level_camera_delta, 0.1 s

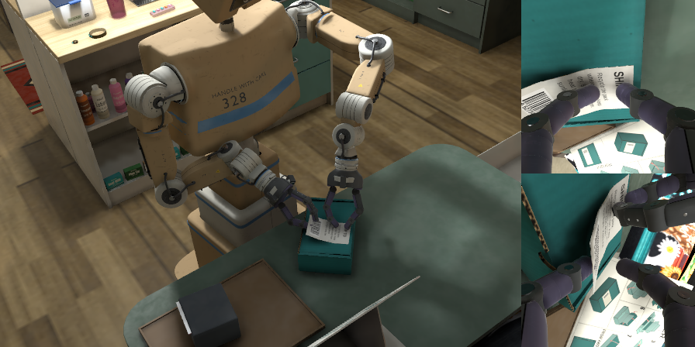R 33 1099 1116, 70 42 -58, 46 -88 -9, 18, tips 0 -20 146, 0 15 146. L 114 1114 1116, -13 88 -46, 96 -1 -29, 13, tips 0 15 147, 0 -15 147. Base. Camera 1196, -6 64 77, 100 9 0

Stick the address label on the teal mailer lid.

R501500499500500500497t500503500i500500500 L501502499500500501507t500506502i500500500 B500500500
